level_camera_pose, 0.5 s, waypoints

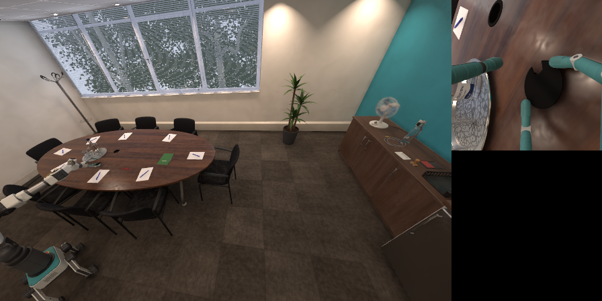R -1859 1266 1472, 15 56 81, -10 83 -55, 73, tips 0 -43 199, 37 20 199, -37 20 199. Base. Camera 1298, -6 63 77, 100 9 0
R035817618515556581490583445073t500500500i500500500m500500500 B500500500

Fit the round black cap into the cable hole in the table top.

R035817618515556581490583445092t500490500i511513500m490509500
